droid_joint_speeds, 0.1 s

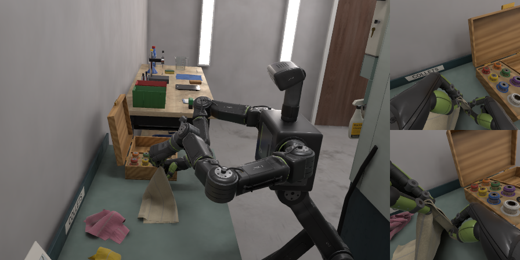R joints 93 29 -117 120 -163 76 -8, 517 -35 63, 49 58 -65, 77 -64 0, 0, tips 15 39 126, 23 51 126, 7 52 126, -10 41 57, -22 41 52. L joints 86 31 -78 107 -123 71 -92, 523 -4 162, 1 -42 -91, -100 -1 -1, 0, tips 15 -38 125, 26 -48 125, 6 -51 125, -10 -43 56, -22 -42 51. Torso joints 397. Base. Camera 484 1286 792, -7 -93 -35, -100 5 7

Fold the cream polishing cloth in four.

[0.03, -0.02, -0.10, -0.01, -0.04, -0.03, 0.09, 1.00, 0.000, 0.000, 0.000, 0.000, 0.000, 0.000, 0.000, 0.000, 0.000, -0.010, 0.007, -0.001, -0.003, 0.009, -0.009, -0.02, 0.00, -0.01, 0.00, -0.03, -0.02, 0.01, 1.00, 0.000, 0.000, 0.000, 0.000, 0.000, 0.000, 0.000, 0.000, 0.000, 0.000, 0.000, 0.000, 0.000, 0.000, 0.000, 0.012, 0.000, 0.000, 0.00]
